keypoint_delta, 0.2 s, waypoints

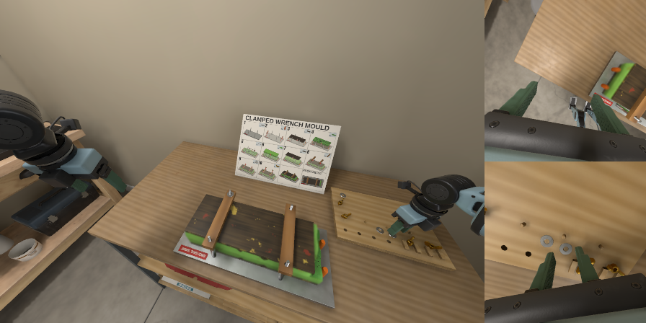R 529 531 271, 0 100 -1, 98 0 21, 34. L -358 313 273, -1 98 21, 100 1 0, 90. Base. Head 0 40. Camera 581, 0 64 77, 100 0 0

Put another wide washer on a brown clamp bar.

R501511500504500488496500512 L500500500 B500500500
